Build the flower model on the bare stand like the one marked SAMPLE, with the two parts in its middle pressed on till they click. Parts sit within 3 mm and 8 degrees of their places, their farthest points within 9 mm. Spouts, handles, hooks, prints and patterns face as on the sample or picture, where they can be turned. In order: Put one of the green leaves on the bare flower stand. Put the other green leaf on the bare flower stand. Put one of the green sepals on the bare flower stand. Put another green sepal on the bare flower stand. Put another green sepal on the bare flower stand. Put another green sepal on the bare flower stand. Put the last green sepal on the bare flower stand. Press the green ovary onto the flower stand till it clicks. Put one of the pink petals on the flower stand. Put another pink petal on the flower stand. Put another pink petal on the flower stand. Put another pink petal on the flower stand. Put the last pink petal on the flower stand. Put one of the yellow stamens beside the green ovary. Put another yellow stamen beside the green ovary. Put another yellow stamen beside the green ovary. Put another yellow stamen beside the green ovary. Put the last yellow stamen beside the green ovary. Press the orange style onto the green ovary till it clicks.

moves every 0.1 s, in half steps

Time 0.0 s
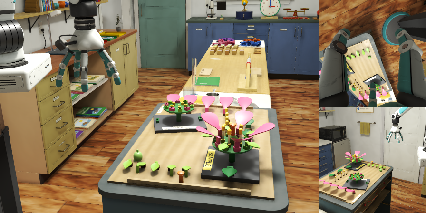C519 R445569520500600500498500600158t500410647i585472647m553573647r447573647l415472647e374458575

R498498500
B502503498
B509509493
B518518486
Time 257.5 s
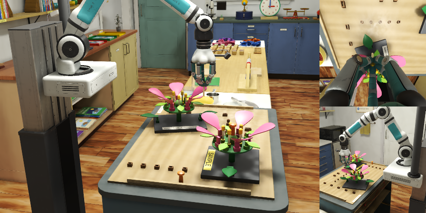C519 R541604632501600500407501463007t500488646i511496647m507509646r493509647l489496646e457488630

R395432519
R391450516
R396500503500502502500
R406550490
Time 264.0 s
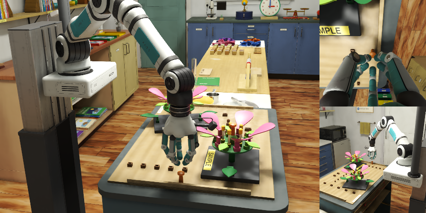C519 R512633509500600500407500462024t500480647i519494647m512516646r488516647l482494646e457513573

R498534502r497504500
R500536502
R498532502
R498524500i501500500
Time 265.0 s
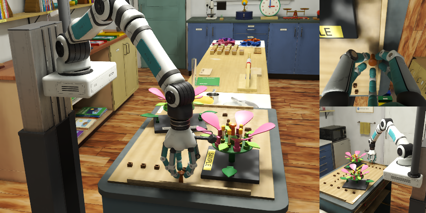C519 R512642509500600500407500462033t500476647i523492647m514519646r486520647l477493646e459518571

R500500502t500510500i490503500m494492500r506492500l509503500
Rt500511500i489504500m493491500r507491500l511503500
R498498502t500506500i494502500m497496500r503495500l505501500
R496494502t500502499i497501498m499498499r502497498l502500499
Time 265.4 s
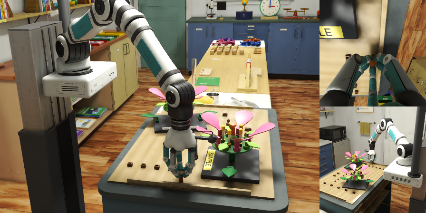C519 R512642509500600500407500462019t500484649i516495649m510514648r490514649l483495648e459518571

R496482502t500505496i492503494m496494495r505493494l506502495
R494460501
R488428501
R485406510500502500500r505494496
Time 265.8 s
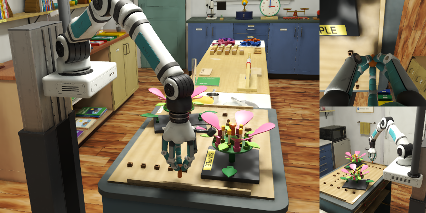C519 R511634509500600500407500462018t500484647i516495647m510514647r490514647l484495646e456513573

R489404543
R492416579
R500442609
R503464622
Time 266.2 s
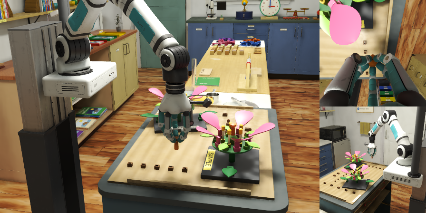C519 R510617524501600500407500463018t500484647i516495647m510514647r490514647l484495646e451498586

R503476626
R503476626
R504476628
R504476628
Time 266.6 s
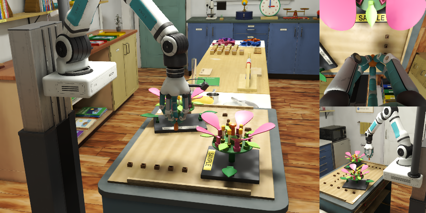C519 R511612551500600499407500463018t500484647i516495647m510514647r490514647l484495646e446487601

R503476626502502500500i493502497m497494497l505503498
R505476626
R505476626
R505478626
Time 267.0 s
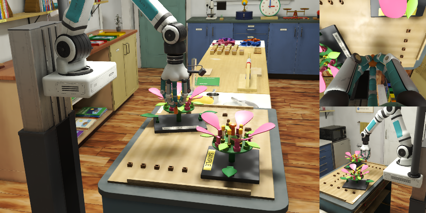C519 R512607579500600499407500464018t500484647i516494647m510514647r490514647l484495647e440481614

R503478624
R503476624
R505476624
R505476626502502500500
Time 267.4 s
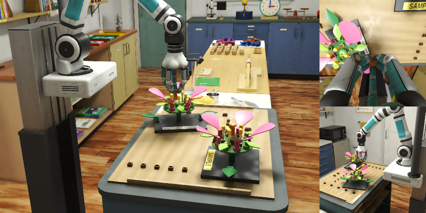C519 R513602606500600499407500464018t500484647i516494647m510514647r490514647l484495647e434478624

R505482626
R509494620
R516522591
R518548556
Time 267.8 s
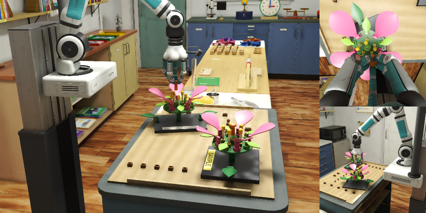C519 R515602631500600499406500465018t500484647i516494647m510514647r490514647l484495647e434478630

R515550527
R507536507
R500518500
R496504498500500500500
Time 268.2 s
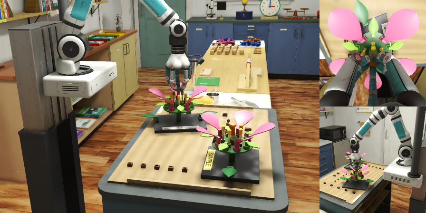C519 R517611634500600500406500465018t500484647i516494647m510514647r490514647l484495647e441480631

Ri493503496r504493497l505502497
hold
hold
hold
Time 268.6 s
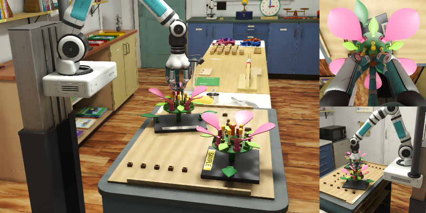C519 R517611635500600500406500465018t500484647i516495647m510514647r490514647l483495646e441480631

R498498496
hold
R498498496
hold
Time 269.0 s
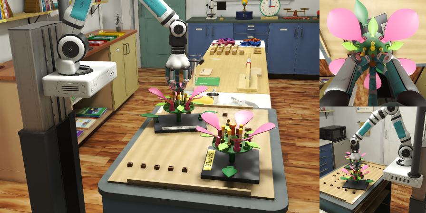C519 R517611634500600500406500465018t500484647i516495647m510514647r490514647l483495646e441480631

hold
hold
R498504498
R498510498502500500500
R498512498
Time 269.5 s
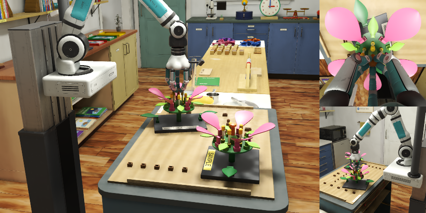C519 R517612634500600500406500465018t500484647i516495647m510514647r490514647l483495646e442480631

R498508498
R496504498
R496502498
R498502498
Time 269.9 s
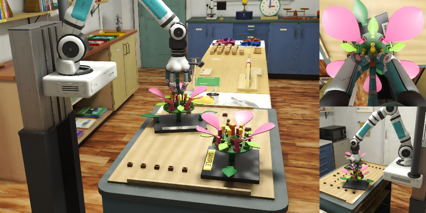C519 R517614634500600501406500465018t500484647i516495647m510514647r490514647l483495646e443481631

R498500498
hold
Rm496495497r504493496
Rt500508495i490504494m493492494r507490493l509503495
R498506498t500517490i477508485m486481486r515479484l521507487
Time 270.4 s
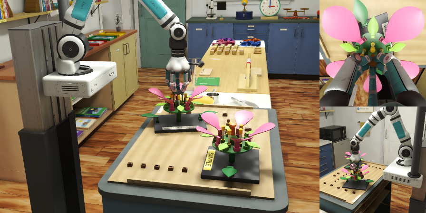C519 R517614634500600501406500465018t500484647i516495647m510514646r490514647l484495646e443481631

R498512498t500527481i465512471m479471472r522470470l533511473
R496516498t500529478i462513466m477468467r524466465l537513468
R496522498m478468467
R496526498500500500500r524467466l536512468
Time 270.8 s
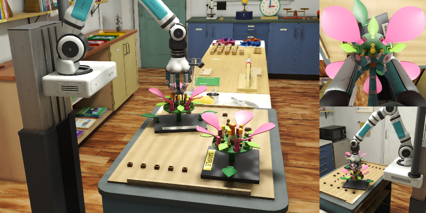C519 R517614634501600501406501465015t500486645i514495646m508514645r490513646l485495645e444481631

R496528498
R496530498
R496526498
R496518498
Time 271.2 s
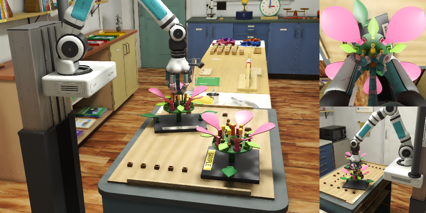C519 R517615634501600500406501465015t500486645i514495645m508514645r491513646l486495645e444481631

R496510498
R496504498
R496498498
hold
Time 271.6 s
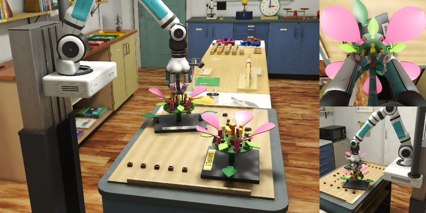C519 R517614634500600500406500465015t500486645i514495646m508514645r491513646l485495645e443481631

R496498498
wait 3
R496496498
hold
hold
R496498498t500515491i478507486m487482487r514481486l520507487
Rt500501500i499500500m500499500r500499500l501500500
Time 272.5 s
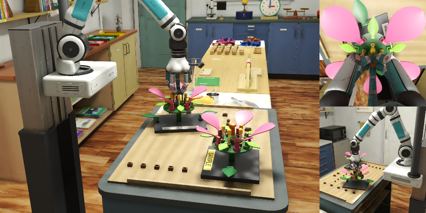C519 R517614634500600500406500465016t500485646i514495646m508514646r490513646l485494645e443481631

Rt500499500i501500500m500501500r500501500l499500500
hold
Rt500500499m500500499r500500499
R498498498t500500499i500500499m500500499r500500499l500500499
R498486498t500496499i504499499m503504499r497504499l496499499
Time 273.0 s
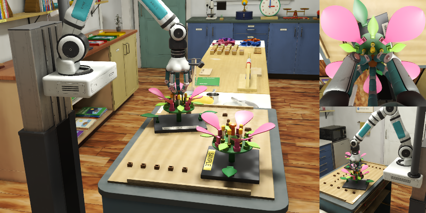C519 R517614634500600500406500465021t500482646i517494646m510515646r489515646l483493646e443481631

R498468498t500493500i508498500m505506500r496506500l493498500
R496444498t500493500l493499501
R496426498t500496501i504499501m503502502r498503501l496500502
R498408498m501500501l499500501
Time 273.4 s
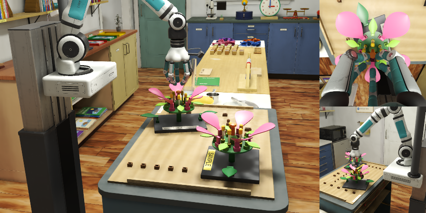C519 R517601634500600500406501465034t500475646i524492647m515520646r485520646l476492646e436478630

R500404498
R498422498
R498448498
R498476498
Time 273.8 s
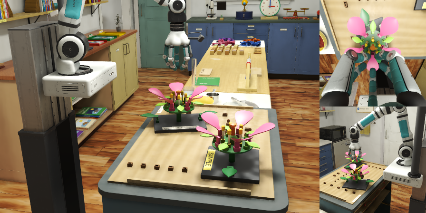C519 R517587634500600500406501465034t500475647i523492647m515520647r485520647l477492647e427476630

R498492498
hold
hold
hold
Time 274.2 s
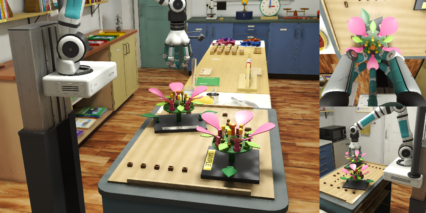C519 R517586634500600500406500465034t500475647i523492647m515520647r485520647l477492647e427476630

hold
hold
hold
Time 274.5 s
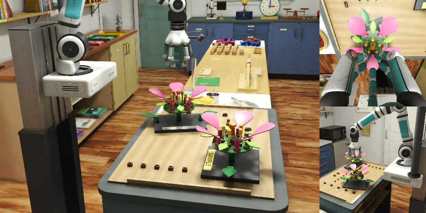C519 R517586634500600500406500465034t500475647i523492647m515520647r485520647l477492647e427476630

hold
R498498498
done
